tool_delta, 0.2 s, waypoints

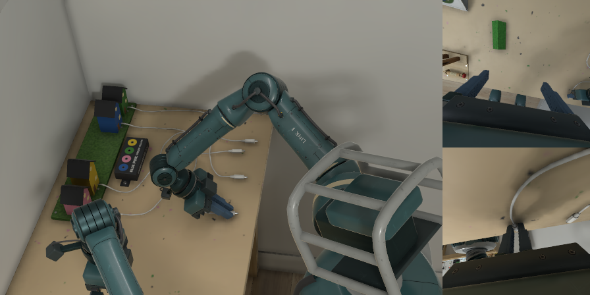R -56 1319 1002, 68 73 -4, 6 0 100, 11. L -260 1093 661, 0 100 0, 16 0 99, 110. Base. Camera 2134, -4 73 68, 100 5 0

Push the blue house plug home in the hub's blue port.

R493502489501500500490 B500500500
